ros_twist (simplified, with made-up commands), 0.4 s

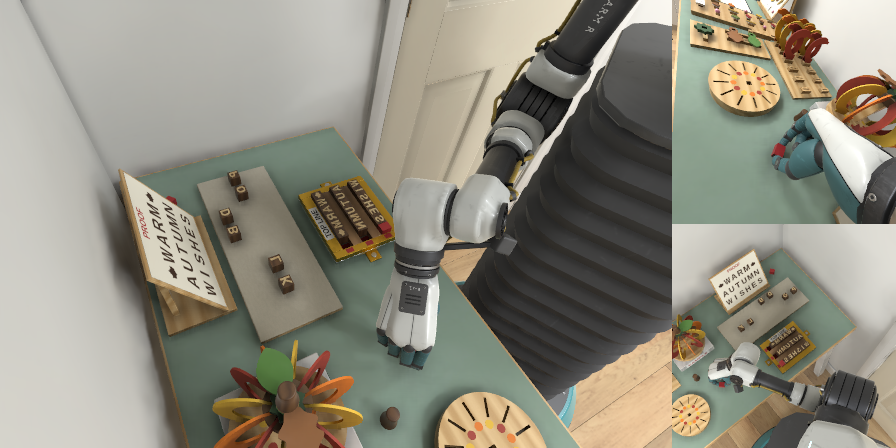R 403 -200 26, -5 16 -98, 95 32 0, 7, tips 15 32 125, 15 65 125, 7 43 74, -10 40 66, -21 39 59. Base. Camera 686 -211 597, -56 -29 -78, -55 83 8

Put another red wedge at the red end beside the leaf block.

twist: {linear: {x: 0.000, y: -0.002, z: 0.025}, angular: {x: 0.00, y: 0.00, z: 0.00}}
gripper: {position: 0.000}
thumb: {thumb_x: 0.002, thumb_y: 0.034, thumb_z: -0.010}
index: {index_x: 0.005, index_y: -0.016, index_z: -0.007}
middle: {middle_x: 0.000, middle_y: 0.000, middle_z: -0.007}
ring: {ring_x: 0.000, ring_y: 0.000, ring_z: -0.007}
little: {little_x: 0.002, little_y: 0.000, little_z: -0.008}
cmd_vel: {linear: {x: 0.000, y: 0.000}, angular: {z: 0.000}}
